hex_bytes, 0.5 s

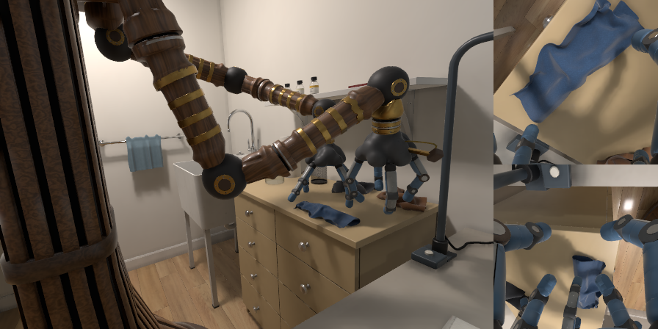R 346 225 630, 12 97 22, -95 5 30, 89, tips 0 -54 179, 54 0 179, 0 54 179, -54 0 179. L 254 277 826, -1 100 0, -46 0 89, 176, tips 0 98 179, 146 0 157, 0 -98 179, -146 0 158. Base. Camera 494, -1 18 98, 100 7 0

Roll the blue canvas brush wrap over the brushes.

8008008008008008008B18008008008008008008008008008008008007FD7FC7F08167F395E41A80077A8058008008008008E6803800800800800800800
